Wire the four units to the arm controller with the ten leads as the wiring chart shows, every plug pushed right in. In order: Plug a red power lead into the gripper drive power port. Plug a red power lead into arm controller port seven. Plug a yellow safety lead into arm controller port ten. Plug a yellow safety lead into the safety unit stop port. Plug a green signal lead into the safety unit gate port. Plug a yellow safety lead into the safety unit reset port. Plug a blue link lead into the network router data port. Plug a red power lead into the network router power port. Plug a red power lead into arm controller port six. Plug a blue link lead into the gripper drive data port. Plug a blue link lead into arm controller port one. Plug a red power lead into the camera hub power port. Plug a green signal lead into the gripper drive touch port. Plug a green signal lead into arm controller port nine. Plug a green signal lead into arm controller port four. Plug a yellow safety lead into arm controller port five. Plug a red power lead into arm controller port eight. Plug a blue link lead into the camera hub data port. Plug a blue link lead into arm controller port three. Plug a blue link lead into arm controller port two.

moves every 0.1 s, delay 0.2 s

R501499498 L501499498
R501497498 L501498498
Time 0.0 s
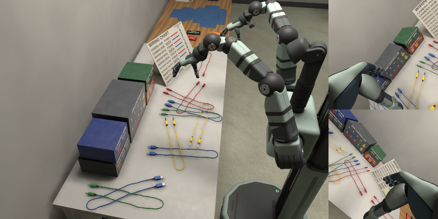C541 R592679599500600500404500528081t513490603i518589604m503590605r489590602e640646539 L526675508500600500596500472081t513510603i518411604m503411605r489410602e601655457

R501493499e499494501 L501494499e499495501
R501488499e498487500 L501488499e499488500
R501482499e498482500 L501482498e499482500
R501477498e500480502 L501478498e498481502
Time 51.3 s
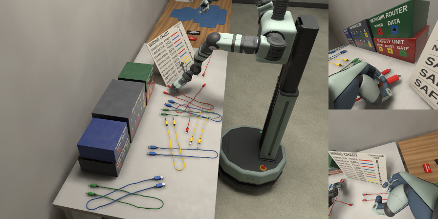C541 R567685711492553415444568547014t514520591i514558592m505537562r492534556e628615696 L511764607454582534559500581000t514471590i516456592m505463555r492466550e567671582

hold
Lt501494498r500499499
hold
Lt501494497i501506497m500500499r500499499
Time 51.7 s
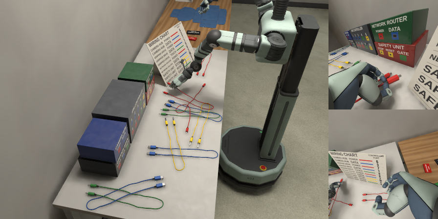C541 R567685711492553415444568547014t514520591i514558592m505537562r492534556e628615696 L511761607454582534559500581000t514471591i516456592m505462553r492465548e567669582

L501498498t501493497
L504494495500499500500
L508488492500497500500
L513480487499494499500i500507496
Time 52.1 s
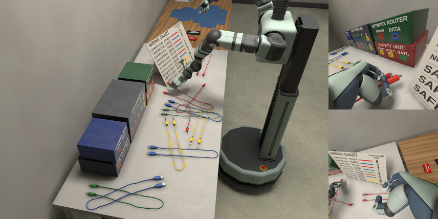C541 R567685711492553415444568547014t514520591i514558592m505537562r492534556e628615696 L511761607454582534559500581000t515471591i517456592m505462553r492464547e567669582

L518473481499492498500
L520469478499491498500t501492496
L520468477499491498500t501491496i502508495e506469495
L518468475499489498500t501490495i502509494e510465501
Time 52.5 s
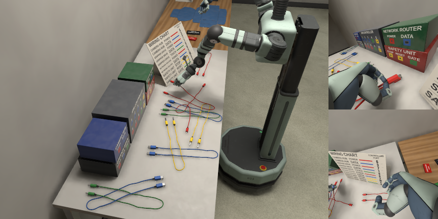C541 R567685711492553415444568547014t514520591i514558592m505537562r492534556e628615696 L517751600452583528551500586000t514470591i516456592m505462552r492464547e567661579

L515470472499487499500t501489495i502510494e514463505
L513471470499487499500t501489494i502510493e514467501
L512471469500486499500t502489494e512471493
L512472468500485500500e513473493
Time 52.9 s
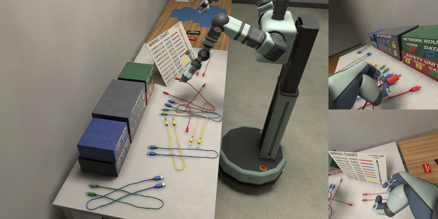C541 R567685711492553415444568547014t514520591i514558592m505537562r492534556e628615696 L525736587450585517533500594000t514470591i516456592m505462552r492464547e573642578

L511472467500486500500e513476492
L510473468500486500500e514476491
L509474466499486500500t501490495i501509494e514478491
L508475465499486500500t501493497i501506497r500500499e512482486
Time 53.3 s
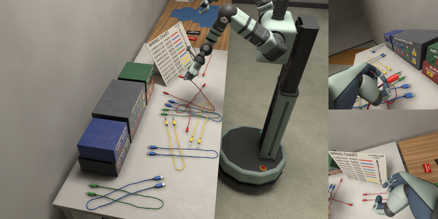C541 R567685711492553415444568547014t514520591i514558592m505537562r492534556e628615696 L529724573447585507511499599000t514470591i516456592m505462552r492464547e579630573

L507475464500486500500t501494497i500505497
L507476464500487500500m500500501e512484485
L507476464500487500500r500500501e515484491
L506476464500487500500e513486488
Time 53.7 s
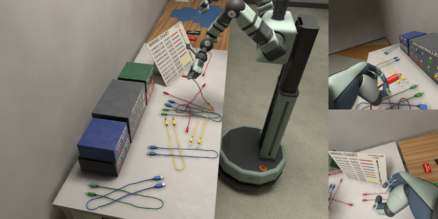C541 R567685711492553415444568547014t514520591i514558592m505537562r492534556e628615696 L532714559447585496493500600000t514470591i516456592m505462552r492464546e584624568

L505475464500487500500e511490484
L504474464500488500500i501506497
L503474465500489500500
L503474465499489500500t501493497r500500499e512491496
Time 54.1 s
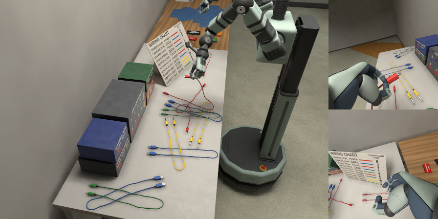C541 R567685711492553415444568547014t514520591i514558592m505537562r492534556e628615696 L535702541449585485471499596000t514470591i516456592m505463553r492464547e592616559

L503474465499489500500i501506496m500500499e511491500
L502471468500491500500
L502469471500493500500
L502466474499495500500t502493496i502507496
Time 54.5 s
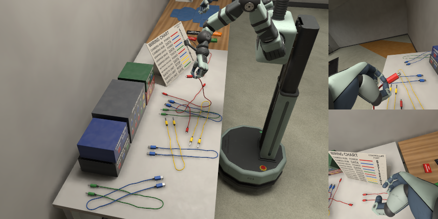C541 R567685711492553415444568547014t514520591i514558592m505537562r492534556e628615696 L536692527452585478458500591000t514470591i516456592m505463553r492464547e596613557

L501464477500496500500t502492496e512493504
L501462479e513493510
L501461481499499500500e510494509
L501462483499499500500t501494497i496504497
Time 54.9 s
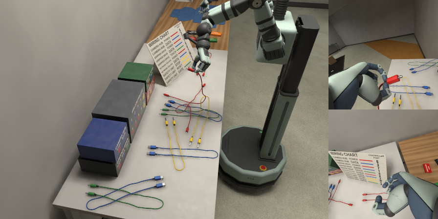C541 R567685711492553415444568548014t514520591i514558592m505537562r492534556e628615696 L536674515454585475451500587000t514470591i521458592m505463552r492464547e604608557

L500465485500499501500t502494497
L500468487t502495497
L501470489m500500501r500500501
L502471491
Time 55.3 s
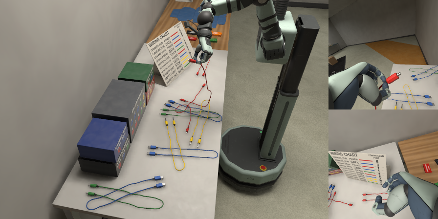C541 R567685711492553415444568547014t514520591i514558592m505537562r492534556e627615696 L536660509454585474450500587000t513470591i516457592m505463552r492464547e607607558

L502474492
L501480494
L501487496
L501494497
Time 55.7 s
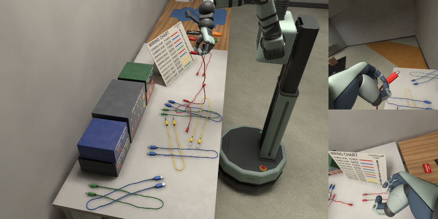C541 R567685711492553415444568547014t514520591i514558592m505537562r492534556e627615696 L536648505453584474450500587000t514470591i516457592m505463553r492464547e608606560

hold
hold
hold
hold
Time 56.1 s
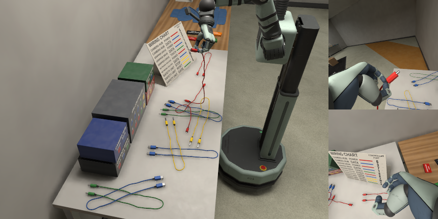C541 R567685711492553415444568547014t514520591i514558592m505537562r492534556e627615696 L536646504454584473451500587000t514470591i516457592m505463553r492464547e607606560

hold
L502500500
hold
hold
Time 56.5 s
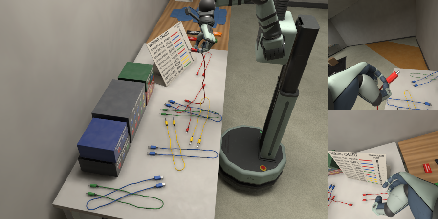C541 R567685711492553415444568547014t514520591i514558592m505537562r492534556e627615696 L536646504453584473451500587000t514470591i516457592m505463553r492464547e607606560

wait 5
L501497498
L502493497
L502489496
L502485495
L502483494
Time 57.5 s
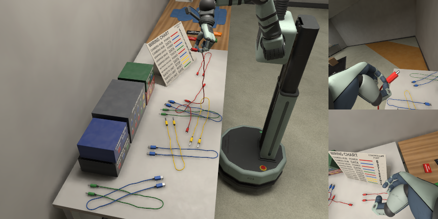C541 R567685711492553415444568547014t514520591i514558592m505537562r492534556e627615696 L536644504453584474451500587000t514470591i516457592m505463553r492464547e607606561

L502483494
L503482493
L503482493
L502483493
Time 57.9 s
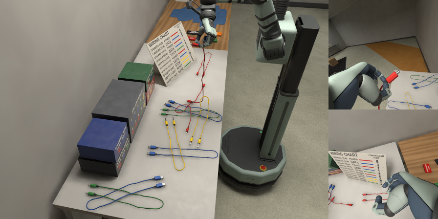C541 R567685711492553415444568547014t514520591i514558592m505537562r492534556e627615696 L536638502454584474451500587000t514470591i516457592m505463553r492464547e606607562

L502484494
L502484495
L502485496
L502486496
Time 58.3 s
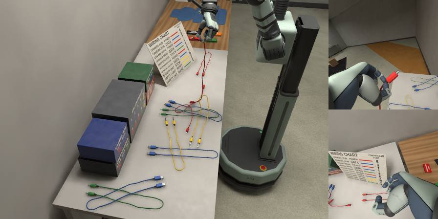C541 R567685711492553415444568548014t514520591i514558592m505537562r492534556e627615696 L537630499454584473451500587000t514470591i516457592m505463553r492464547e603608563

L502486496
L502485496t501494497i501506497
L502486495t501493497i501507496
L503487495t501492496
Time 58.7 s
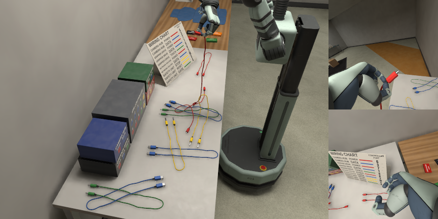C541 R567685711492553415444568548014t514520591i514558592m505537562r492534556e627615696 L537623497454584473451500587000t514470591i516457592m505463553r492464547e598611564

L503488496t502491496i502508495
L502490497t502490495i502509494r500500499
L502493498t502489494i502510493
hold
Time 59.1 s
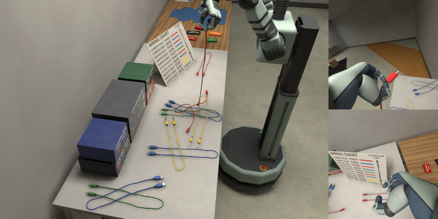C541 R567685711492553415444568548014t514520591i514558592m505537562r492534556e627615696 L538618496454585473451500587000t514470591i516457592m505463553r492464547e596613563

Lm500500499
hold
hold
hold
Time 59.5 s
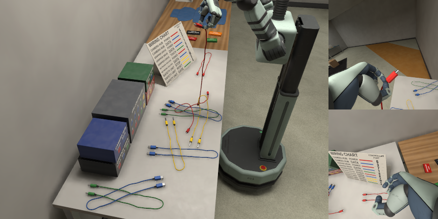C541 R567685711492553415444568548014t514520591i514558592m505537562r492534556e627615696 L538616495454585473451500587000t514470591i516457592m505463553r492464547e594614563

hold
L501501503
L501502507
L502504514
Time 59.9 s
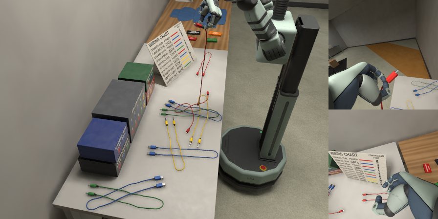C541 R567685711492553415444568548014t514520591i514558592m505537562r492534556e627615696 L538616495454585473451500587000t514470591i516457592m505463552r492464547e594614563

L502507520501499500500
L501507523
L500508523
L500508523t501492496i501507495e508497517
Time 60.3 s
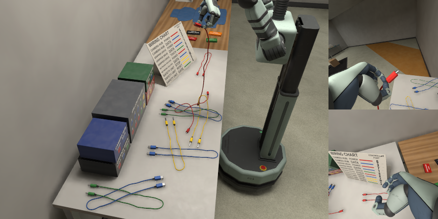C541 R567685711492553415444568548014t514520591i514558592m505537562r492534556e627615696 L537618503454585474450500587000t514470591i516457592m505463552r492464547e596613567

L501508523t501495497i501505497e508498518
L502506522m500500501e504501515
L502505521i500505497r500500501
L501504516
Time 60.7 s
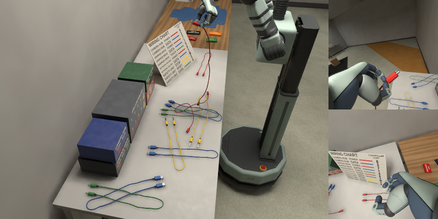C541 R567685711492553415444568547014t514520591i514558592m505537562r492534556e627614696 L537622513454585473450500587000t514470591i517457592m505463552r492464547e600611574

L501503509
L501502503
hold
hold
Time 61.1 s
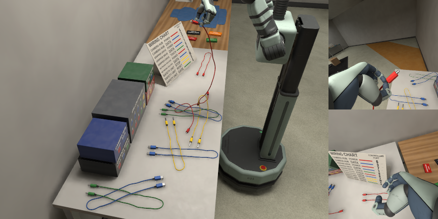C541 R567685711492553415444568547014t514520591i514558592m505537562r492534556e627615696 L537623520454585473450500587000t514470591i516457592m505463553r492464547e601612579

hold
L501500499
hold
B499498500
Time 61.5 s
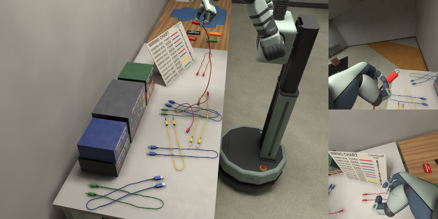C541 R567685711492553415444568547014t514520591i514558592m505537562r492534556e627615696 L537623520454585474450500587000t514470591i516457592m505463553r492464547e601612579

B497490500
B494478500
B491467500
B488458499
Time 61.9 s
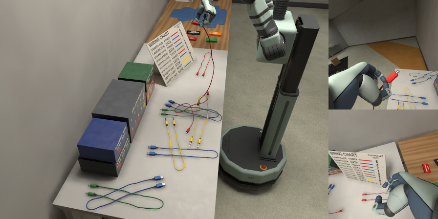C541 R568684712493553416444568548014t514520591i514558592m505537562r492534556e628615698 L537624521454585474450499587000t514470591i516457592m505463553r492464547e602612581

B486451499
B485446499
B484445500
B485447500
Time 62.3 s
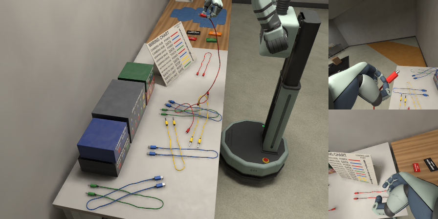C541 R579685732492553415444568548014t514520591i514558592m505537562r492534556e637615714 L548623541454585474450500587000t514470591i516457592m505463553r492464547e611612597

B486452500
B488459499
B491467499
B494477500
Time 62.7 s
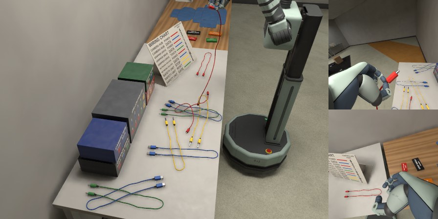C541 R590685754492553415444568547014t514520591i514558592m505537562r492534556e649615735 L559623563454585473450500587000t514470591i516457592m505463553r492464547e622612618

B497489500
hold
hold
hold
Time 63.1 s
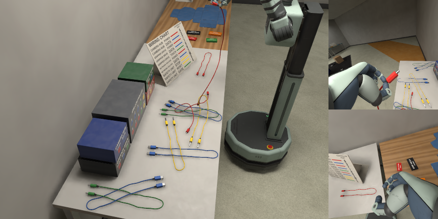C541 R594685762492553415444568548014t514520591i514558592m505537562r492534556e654614745 L563623571454585473450500587000t514470591i516457592m505463553r492464547e627612628

hold
hold
hold
hold
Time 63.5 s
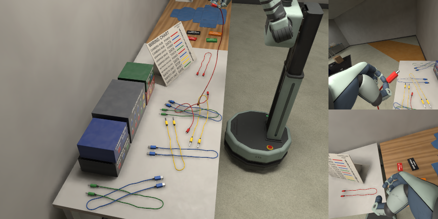C541 R594685760492553415444568548014t514520591i514558592m505537562r492534556e654615745 L562623569454585474450500587000t514470591i516457592m505463553r492464547e627612628

hold
hold
hold
hold
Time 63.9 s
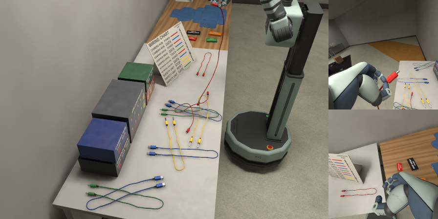C541 R594685761492553415444568548014t514520591i514558592m505537562r492534556e654615745 L562623570454585474450500587000t514470591i516457592m505463553r492464547e627612628

hold
B500501500
B500507500
B501517500
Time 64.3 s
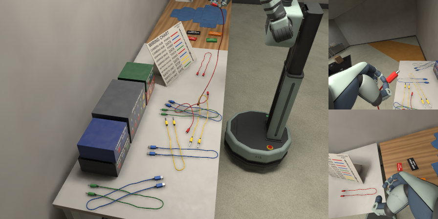C541 R594685761492553415444568548014t514520591i514558592m505537562r492534556e654615745 L563623570454585474450500587000t514470591i516457592m505463553r492464547e627612628

B501528500
B501538501
B502547501
B503554501
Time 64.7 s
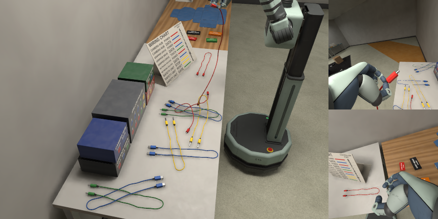C541 R592685753492552415444568547014t514520591i514558592m505537562r492534556e652614738 L560623562454585473450500587000t514470591i516457592m505463553r492464547e625612621

B503559501
B502561500
B502561500
B502559501
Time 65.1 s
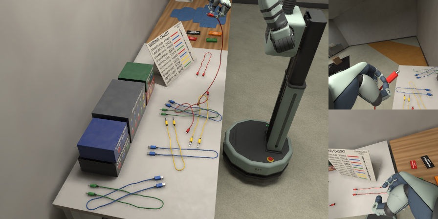C541 R585685727492553415444568548014t514520591i514558592m505537562r492534556e646614715 L554623536454585474450500587000t514470591i516457592m505463553r492464547e619612598

B503556501
B502551501
B502543501
B501534501
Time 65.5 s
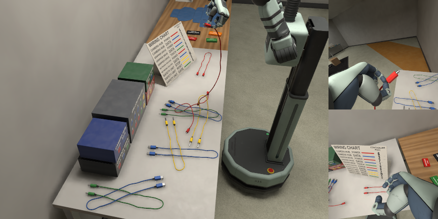C541 R578684702492553415444568548014t514520591i514558592m505537562r492534556e639615690 L548623510454585474450500586000t514470591i516457592m505463553r492464547e613612573

B501524500
B501512500
hold
hold
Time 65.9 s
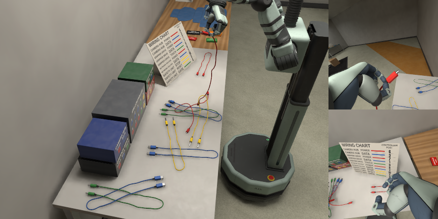C541 R575684688493553416444568548014t514520591i514558592m505537562r492534556e635615675 L544624496454585474450499586000t514470591i516457592m505463553r492464547e609612558

hold
hold
hold
hold
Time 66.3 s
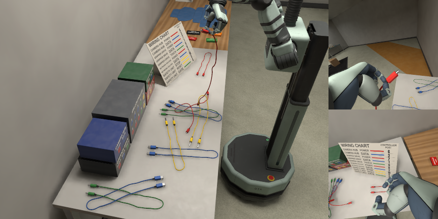C541 R575685690493553415444568547014t514520591i514558592m505537562r492534556e635615674 L545623499454585473450500586000t514470591i516457592m505463553r492464547e609612557

hold
hold
hold
hold
